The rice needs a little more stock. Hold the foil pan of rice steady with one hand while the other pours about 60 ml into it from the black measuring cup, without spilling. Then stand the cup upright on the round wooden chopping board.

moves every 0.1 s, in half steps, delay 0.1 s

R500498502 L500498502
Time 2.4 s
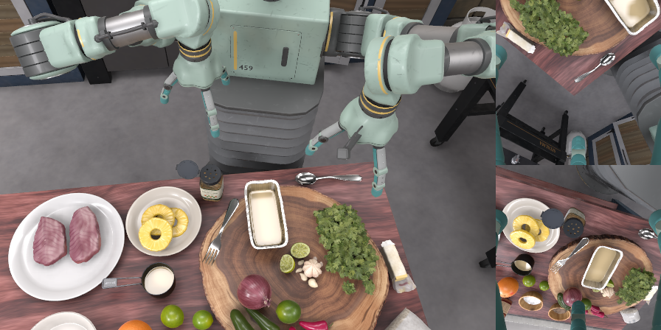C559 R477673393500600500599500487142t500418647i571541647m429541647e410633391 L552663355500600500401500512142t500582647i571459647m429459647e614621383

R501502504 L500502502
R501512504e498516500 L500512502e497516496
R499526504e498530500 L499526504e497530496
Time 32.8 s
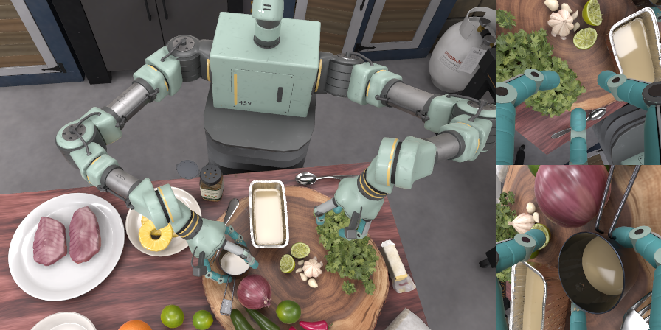C559 R499732324568568473439573531076t500455646i541522646m459524647e406702385 L549704338474597497404474489045t500530647i526485646m473485647e619669378

Ri467504492m534500492
Ri468504492m532501492
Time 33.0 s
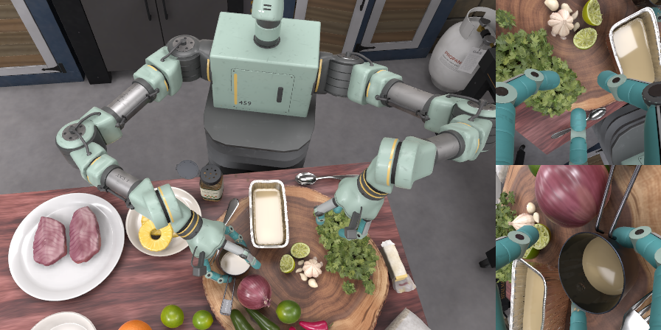C559 R499732324568568473439573531082t500447647i541522646m459524647e406702385 L549704338474597497404474489045t500530647i526485646m473485647e619669378

Ri469505493m531501493
Ri470505493m530502493
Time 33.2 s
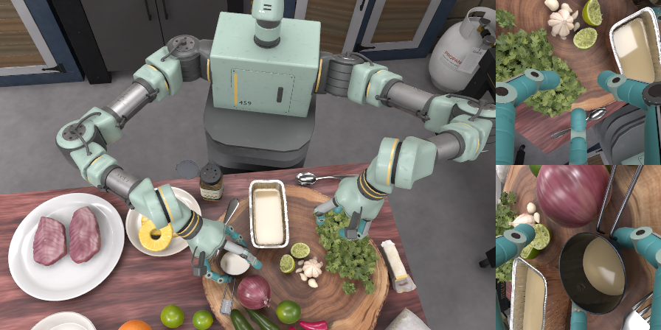C559 R499732324568568473439573531084t500444646i541524646m459525647e406702385 L550704338474597497404474489045t500530647i526485646m473485647e619669378

R501504504i472506494m529502494
Ri473506494m528502494
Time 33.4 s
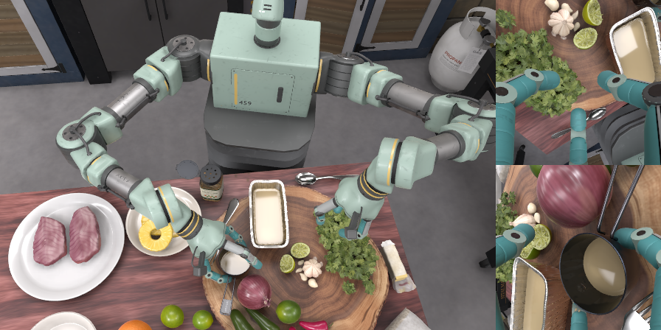C559 R499731324568568473439573530085t500444646i541525646m459526646e406701385 L550704338474597497404474489045t500530647i526485646m473485647e619669378

Ri475506495m526502495
Ri476506495m525502495
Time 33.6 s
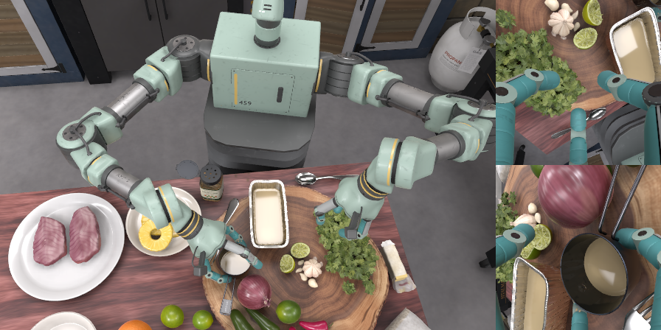C559 R500731324568568473439573530086t500444646i541526646m459527646e406701385 L550704338474597497404474489045t500530647i526485646m473485647e619669378

Ri477507496m523502496
Ri478507496m522502496
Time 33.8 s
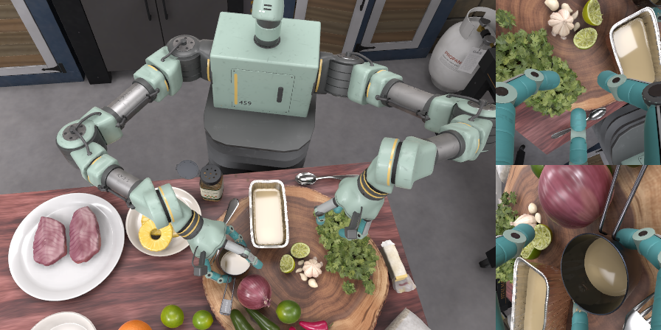C559 R500731324568568473439573530086t500444646i541526646m459527646e406701385 L550704338474597497404474489045t500530647i526485646m473485647e619669378

Ri479507497m521502497
Ri481507497m519502497
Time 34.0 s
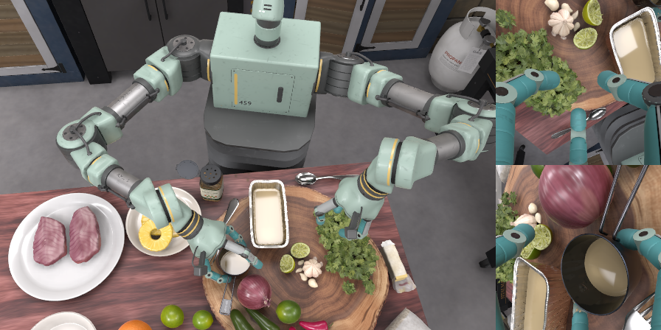C559 R500731324568568473439573530087t500444646i541527646m459527646e406701385 L550704338474597497404474489045t500530647i526485646m473485647e619669378

Ri482507498m518502497
Ri484507498m517503498
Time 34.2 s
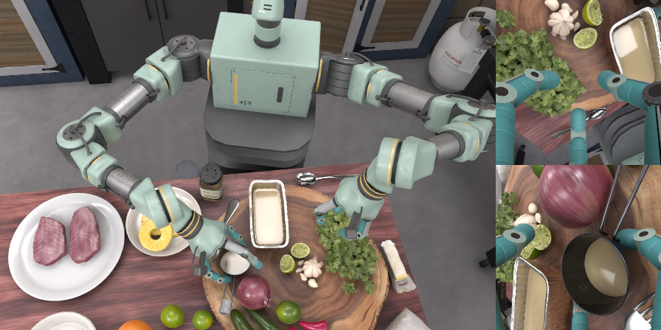C559 R500731324568568473439573530087t500444646i541527646m458527646e406701385 L550704338474597497404474489045t500530647i526485646m473485647e619669378

Ri485507498m516503498
Ri486507499m514503499
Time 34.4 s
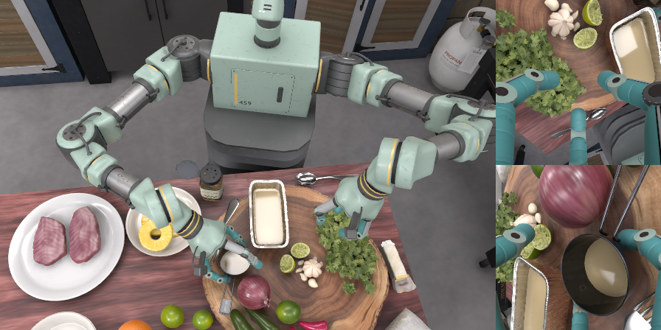C559 R500731324568568473439573530087t500444646i542528646m458527646e406701385 L550704338474597497404474489045t500530647i526485646m473485647e619669378

Ri487507499m513503499
Ri488507499m512503499
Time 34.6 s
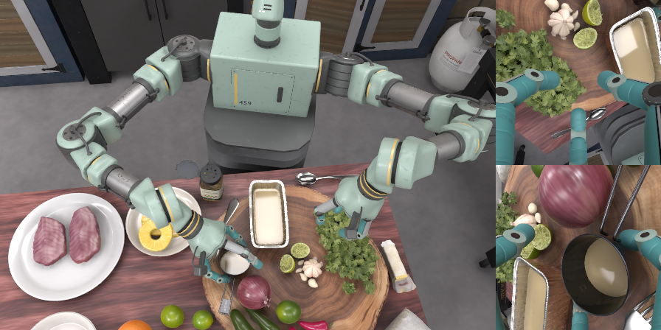C559 R500731324568568473439573530089t500444646i542530647m458528646e406701385 L550704338474597497404474489045t500530647i526485646m473485647e619669378

Ri489506499m510503499
Ri490506499m509503499
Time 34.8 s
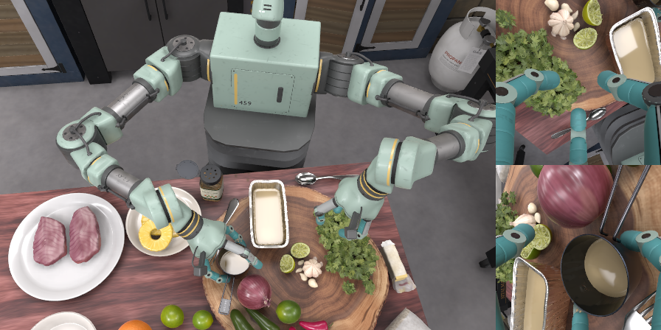C559 R500731324568568473439573530089t500444646i542531647m458528646e406701385 L549704338474597497404474489045t500530647i526485646m473485647e619669378

Ri491505499m508503500
Ri492504499m507503500
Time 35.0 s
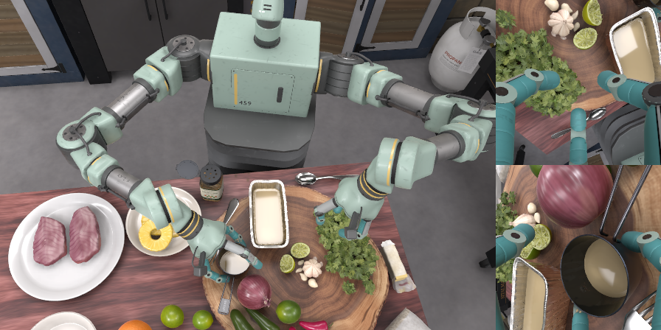C559 R500732324568568473439573531090t500444646i542533647m458528646e406702385 L549704338474597497404474489045t500530647i526485646m473485647e619669378

Ri493503499m506502500
Ri494502500m505502500 L498496502
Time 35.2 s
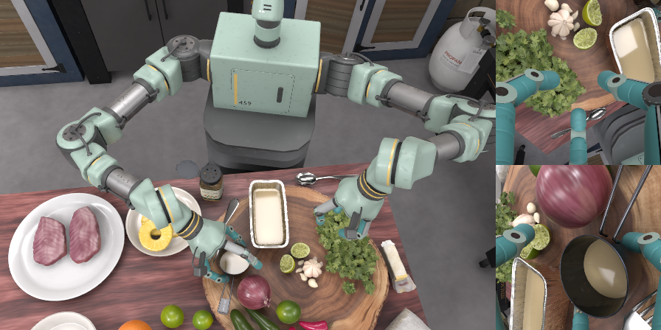C559 R500732324568568473439573531091t500444646i541534647m457529647e406702385 L549704338474597497404474489045t500530647i526485646m473485647e619669378

Ri495501500m504502500
Ri497500500m503502500
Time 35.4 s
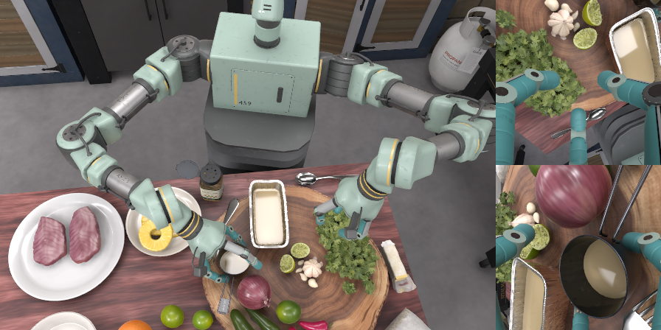C559 R500732324568568473439573531091t500444646i542534647m457530647e406702385 L549703338474597497404474489045t500530647i526485646m473485647e619669378

Ri497499500m502501500
Ri498498500
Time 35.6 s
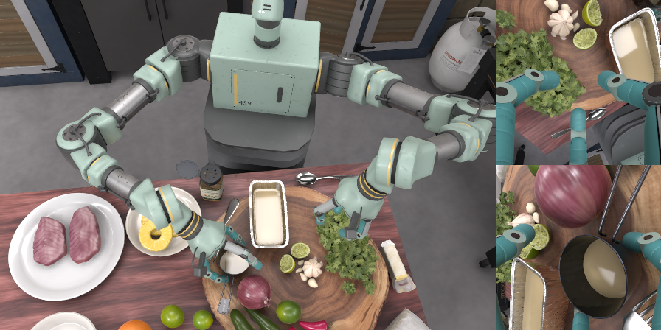C559 R499732324568568473439573531092t500444646i542534647m457530647e406702385 L549703338474597497404474489045t500530647i526485646m473485647e619669378

Ri499498500m501501500
Ri500498500m500501500
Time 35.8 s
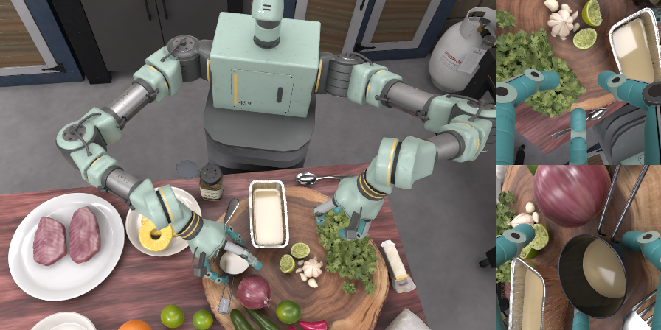C559 R499732324568569473439573531091t500444646i543532647m457530647e406702385 L549703338474597497404474489045t500530647i526485646m473485647e619669378

Ri501498500m499500500
Ri502498499m498500499
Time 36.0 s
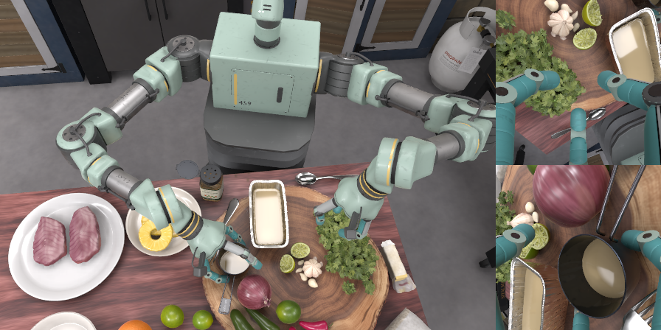C559 R499732324568569473439573531092t500444646i543531647m457531647e406702385 L549703338474597497404474489045t500530647i526485646m473485647e619669378

R500496502i502498499m497500499
Ri504497500m496498500
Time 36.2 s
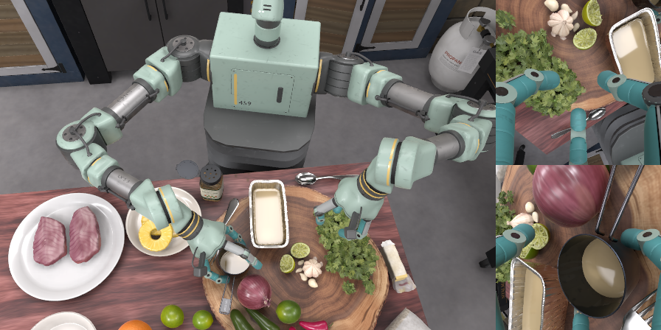C559 R499733324568569474439573531092t500444646i544530646m456530646e406702385 L549703338474597497404474489045t500530647i526485646m473485647e619669378

R500494502i504498500
R500494502
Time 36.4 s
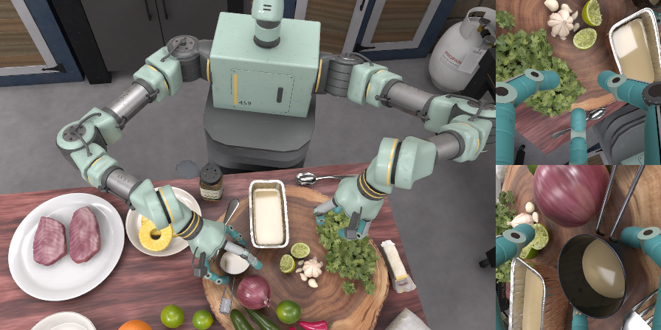C559 R500732324568569474439573531094t500444646i546528646m453529646e406702385 L549703338474597497404474489045t500530647i526485646m473485647e619669378

Rm499499500
R500496502
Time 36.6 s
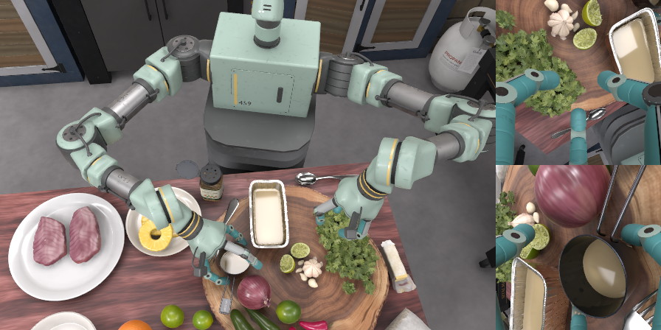C559 R500732324568569473439573531095t500444646i548528646m452529647e406702384 L549703338474597497404474489045t500530647i526485646m473485647e619669378

R498492502
R491486505
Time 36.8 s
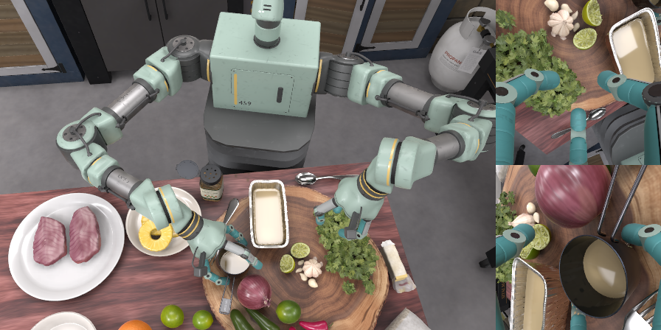C559 R500732324568569473439573531095t500444646i548528646m452528647e406702384 L549703338474597497404474489045t500530647i526485646m473485647e619669378

R485478508
R481474511
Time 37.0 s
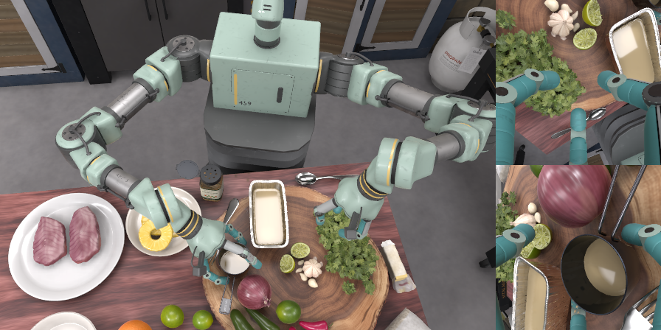C559 R499731324568568473439573531095t500444646i548528646m452528647e406701385 L549703338474597497404474489045t500530647i526485646m473485647e619669378

R479464511
R475448511
